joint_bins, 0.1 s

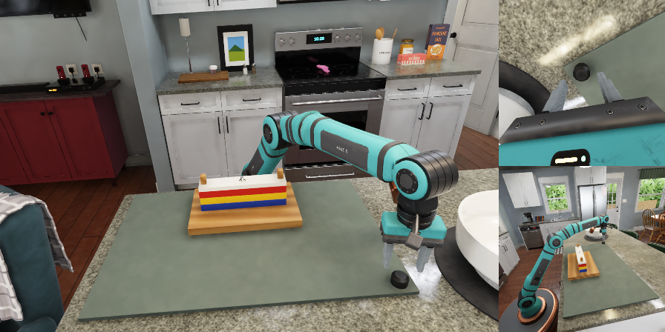R joints -38 33 51 0 96 -144, 773 561 69, 0 0 -100, 5 -100 0, 57. Base. Camera 1345 391 610, -84 -25 -48, -25 97 -5

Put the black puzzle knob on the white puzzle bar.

128 128 132 128 125 128 132 128 128 128
